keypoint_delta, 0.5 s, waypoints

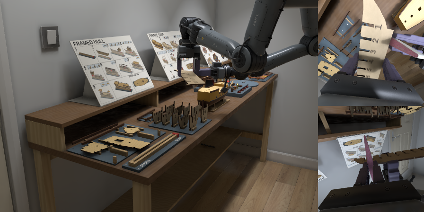R 175 260 1441, -100 1 -8, 8 0 -100, 16. L 129 252 1376, -1 100 0, 100 0 9, 69. Base. Camera 1277, 0 28 96, 100 1 0

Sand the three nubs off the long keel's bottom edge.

R524500435501500485499500516 L500500499492499499511500501 B500500500
